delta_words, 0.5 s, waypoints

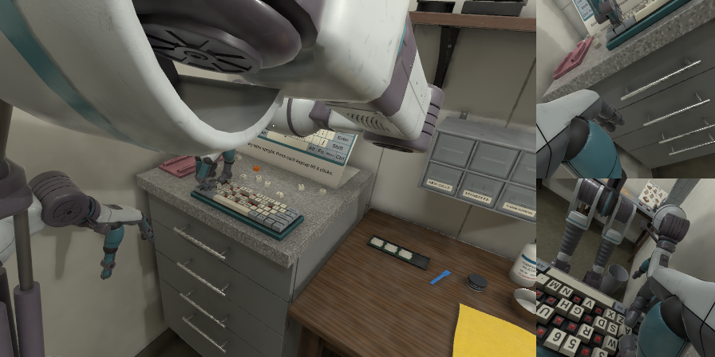R -119 431 756, -1 100 0, -66 0 -75, 3, tips 24 40 133, 27 73 135, 9 54 90. L -314 550 603, -1 100 2, -36 2 -93, 119, tips 22 14 152, 30 -130 154, 6 -130 154. Base. Camera 1332, 3 47 88, 100 -7 0

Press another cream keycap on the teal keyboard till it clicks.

R right 0 tipaway 0 open 6t500496500i499505501m500500500 L right 0 tipaway 0t500500500m500500500 B500500500
